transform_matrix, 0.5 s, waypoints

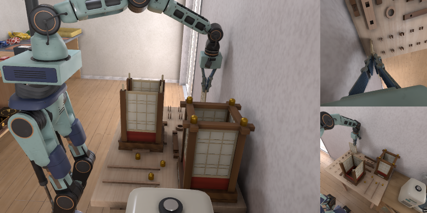R 698 188 177, 1 21 -98, -100 0 -1, 5. Base. Camera 473 -1001 601, 0 91 -41, 100 2 4
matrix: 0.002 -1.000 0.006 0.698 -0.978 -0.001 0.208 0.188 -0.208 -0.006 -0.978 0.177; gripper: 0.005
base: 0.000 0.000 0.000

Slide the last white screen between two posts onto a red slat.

matrix: 0.003 -1.000 0.005 0.677 -0.978 -0.002 0.207 0.182 -0.207 -0.006 -0.978 0.329; gripper: 0.000
